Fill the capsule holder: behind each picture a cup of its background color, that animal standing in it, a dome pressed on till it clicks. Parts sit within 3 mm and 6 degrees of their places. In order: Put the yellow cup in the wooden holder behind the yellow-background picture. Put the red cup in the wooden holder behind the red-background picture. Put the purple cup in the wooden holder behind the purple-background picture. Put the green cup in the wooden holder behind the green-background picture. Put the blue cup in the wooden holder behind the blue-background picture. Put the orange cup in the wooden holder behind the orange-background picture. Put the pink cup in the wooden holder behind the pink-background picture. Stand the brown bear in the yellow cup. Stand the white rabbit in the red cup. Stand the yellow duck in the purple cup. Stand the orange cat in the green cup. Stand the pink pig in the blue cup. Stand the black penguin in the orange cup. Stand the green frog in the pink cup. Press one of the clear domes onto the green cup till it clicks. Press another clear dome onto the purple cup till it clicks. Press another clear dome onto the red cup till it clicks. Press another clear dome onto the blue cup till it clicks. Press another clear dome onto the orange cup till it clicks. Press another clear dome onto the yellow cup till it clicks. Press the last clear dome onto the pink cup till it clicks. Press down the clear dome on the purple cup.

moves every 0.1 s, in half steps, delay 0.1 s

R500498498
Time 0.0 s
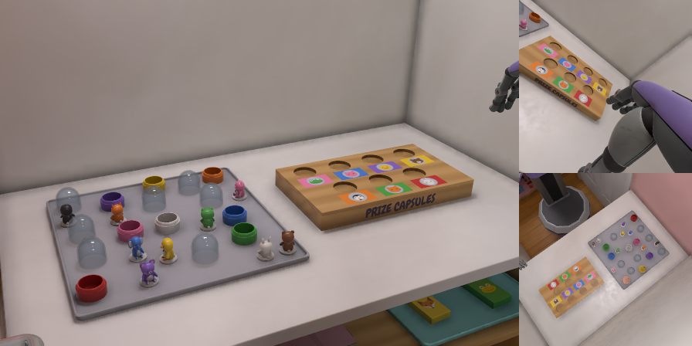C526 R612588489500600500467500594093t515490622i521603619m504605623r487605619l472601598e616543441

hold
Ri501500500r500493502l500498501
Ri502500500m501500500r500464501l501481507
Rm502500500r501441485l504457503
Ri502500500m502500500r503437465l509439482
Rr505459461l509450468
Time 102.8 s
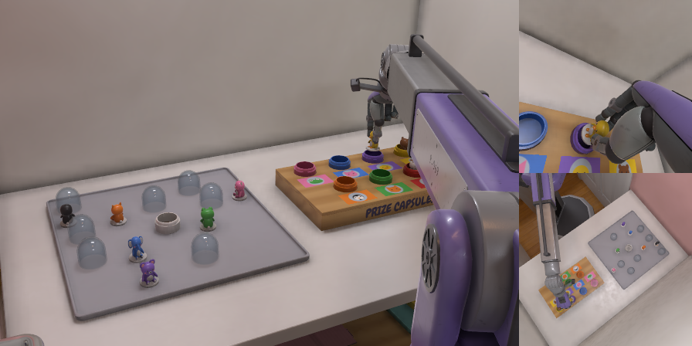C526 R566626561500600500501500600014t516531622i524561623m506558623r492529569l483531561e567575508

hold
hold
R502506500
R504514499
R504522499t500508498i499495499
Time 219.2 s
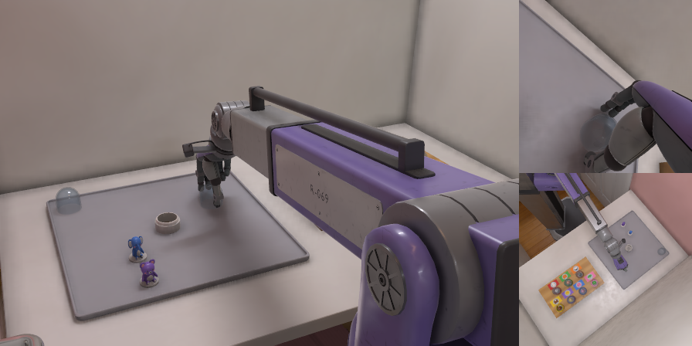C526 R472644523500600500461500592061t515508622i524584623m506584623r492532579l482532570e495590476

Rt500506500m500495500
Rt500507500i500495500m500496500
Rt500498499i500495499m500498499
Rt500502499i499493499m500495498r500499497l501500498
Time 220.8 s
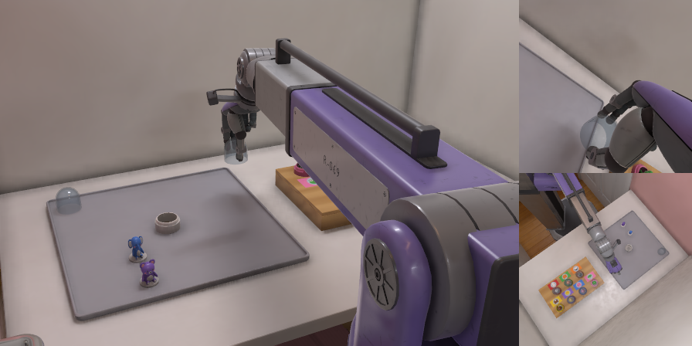C526 R488620529500600500468500595042t515514622i524570623m506572623r492528568l483530559e507569480

R605492543500514498500t500507499i499495499l500501501
R607492545501514498500t500506499r500501498
R607492543502516500500t500508498r500501499l501500502
R607492543500516500500t500512498i499493499m500494498r500501498l501500501
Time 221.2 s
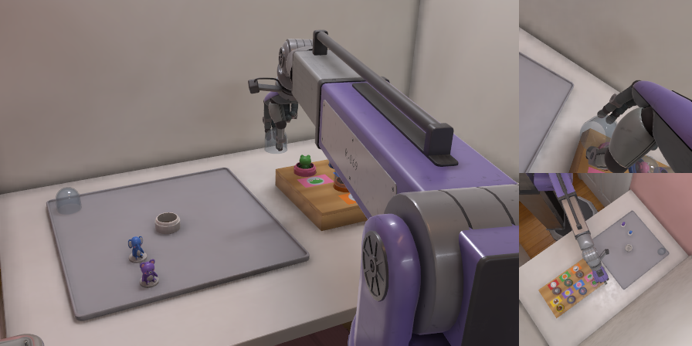C526 R510618539500600500478500597043t515514622i524571623m506572623r492529566l483531558e523568487

R605492543500516498500t500514498i499492499m500493498l501500500
R605492543501516498500r499500497
R606492541502516500500t501513498l500500499
R604492541500514500500t501511498i499493499
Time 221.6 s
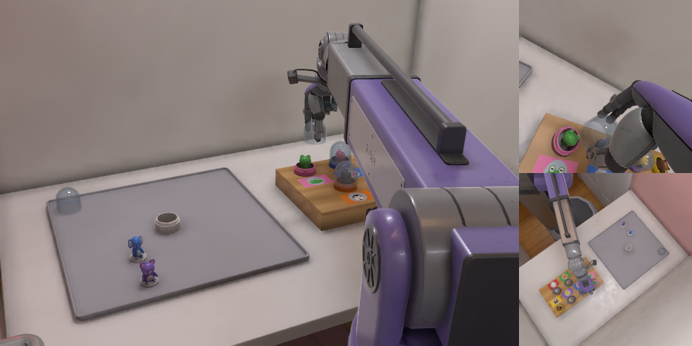C526 R532617548500600500489500599042t515514622i524571623m506572623r492529565l483531558e539567495

R607492543500514498500
R607490543501516498500t501510498i499494499m500494498r500500498
R604490541502516500500t501509498
R604490541502516500500
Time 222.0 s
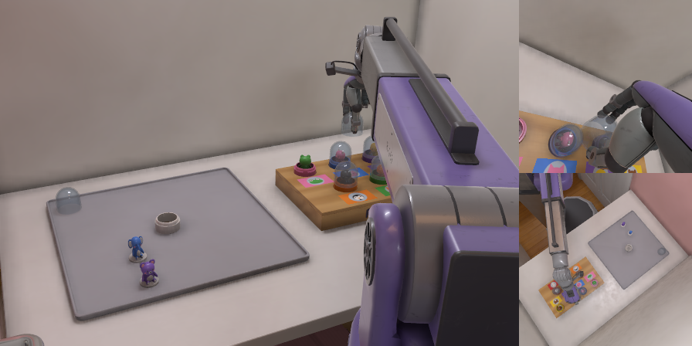C526 R553616557500600500499500600042t515514622i524571623m506572623r492529564l483531557e555566504

R607494543500514498500
R603500544500514498500t500510498i499493499
R591514538502514500500
R579528531502512500500t500511498m500493498
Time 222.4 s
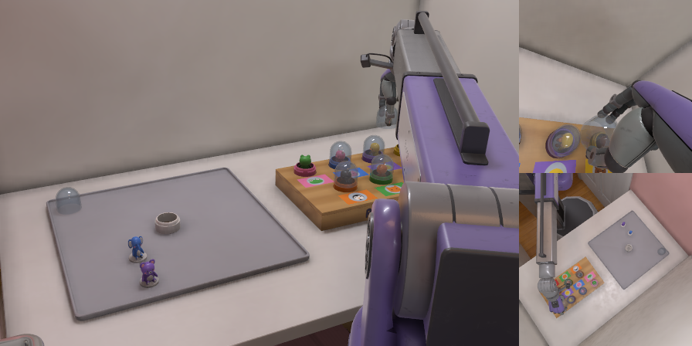C526 R575615566499600499509501600042t515514622i524571623m506572623r492529564l483531557e572565513

R549534517501508498500
R522530507
R504516501
Rt500507499i500494499m499495499
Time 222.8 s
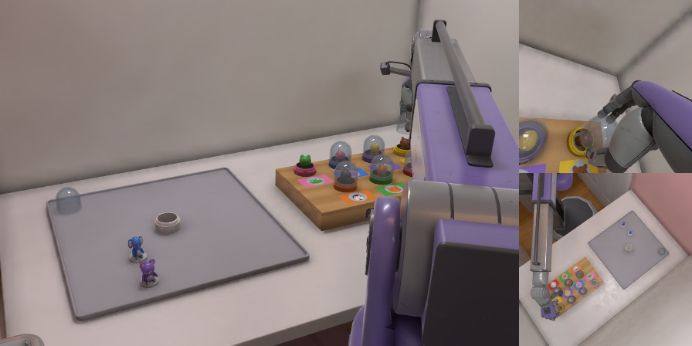C526 R586621570500600500515500599042t515514622i524571623m507572623r492529564l483531557e580570518

R498500499r500500499l501500501
Rl501500502
Rt500509498
hold
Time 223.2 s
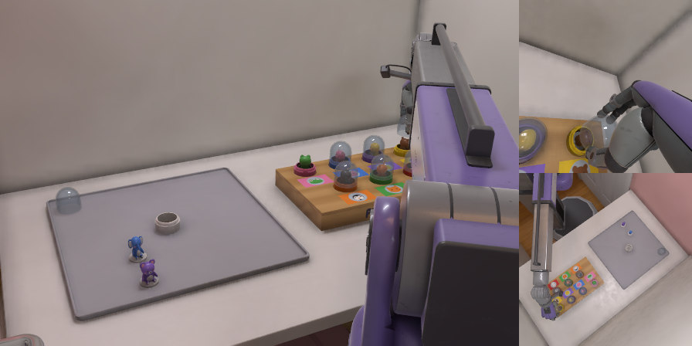C526 R587622571500600500516500599042t515514622i525570623m506572623r492529564l483531557e580571518

hold
R498496499
hold
hold
R498498499
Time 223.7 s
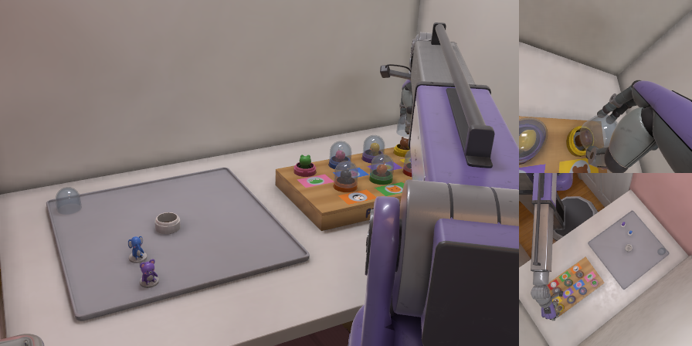C526 R587622571500600500516500599042t515514622i525571623m506572623r492529564l483531557e580571518

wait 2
R498514500
R498530500
R496538501
R498534500
